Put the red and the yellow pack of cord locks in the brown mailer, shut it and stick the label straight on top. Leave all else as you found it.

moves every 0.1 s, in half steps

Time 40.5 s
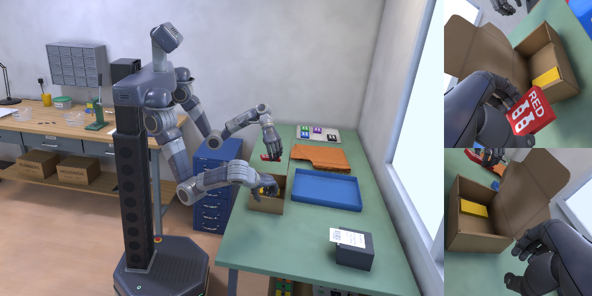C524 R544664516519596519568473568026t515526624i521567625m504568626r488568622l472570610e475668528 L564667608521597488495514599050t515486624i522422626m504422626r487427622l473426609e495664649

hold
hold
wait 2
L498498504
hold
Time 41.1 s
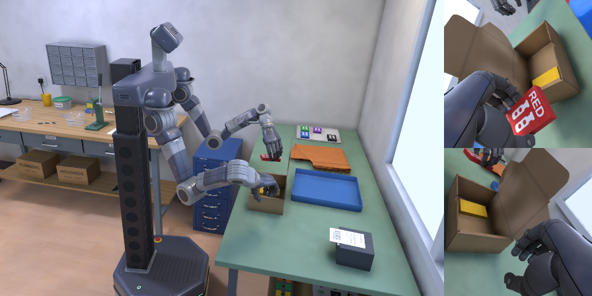C524 R544664516519596519568473568026t515526624i521567625m504568626r488568622l472570610e475668528 L564667609521597487495514599050t515486624i522422626m504422626r487427622l473426609e495665649

hold
hold
R504500500 L494502475502504499500
R512500497 L490502447503508498500
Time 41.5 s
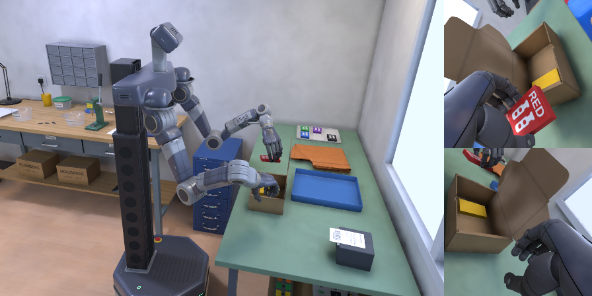C524 R545664516519596519568473568026t515526624i521567625m504568626r488568622l472570610e475667527 L564667605522597488497513599050t515486624i522422626m504422626r487427622l473426609e495664649

R517500494498498501500 L486504423507510496500
R519502493497498502500 L484504408506512494500
R525500491497498502500 L482504405506514494500
R530500491498496501500 L482504405506514494500
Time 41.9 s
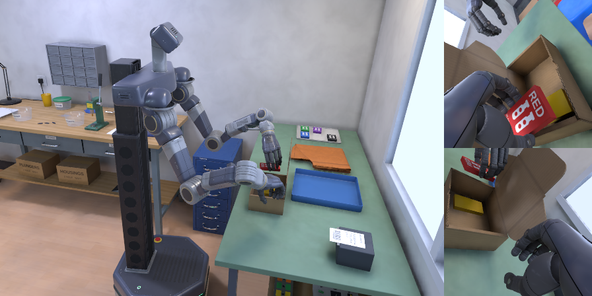C524 R550665513517597518568475569026t515526624i521567625m504568626r488568622l472570610e479665525 L561668585524597491507508599050t515486624i521422626m504422626r487427622l473426609e496663643

R534500490498496501500 L482506405506514494500
R534502490497498502500 L481506408506514494500
R533502488497498502500 L483512418506512494500
R534500490497498502500 L487522432504510495500
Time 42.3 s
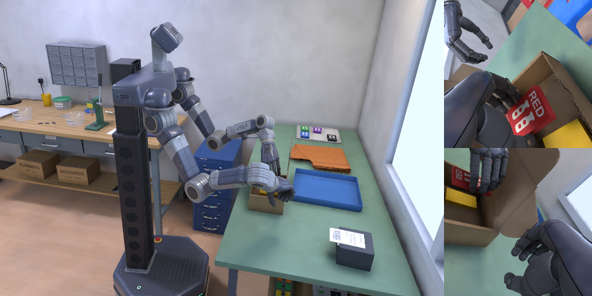C524 R558666510515597517566477571026t515526624i521567625m504568626r488568622l472570610e484660522 L558671565527596493517502598050t515486624i522422626m504422626r487426622l473426609e499659635

R532500491497498502500 L492538455
R532500491496498500500 L495552477499502498500
R528498496497498499500 L496562491499502498500
R524498501498498501500 L499564498
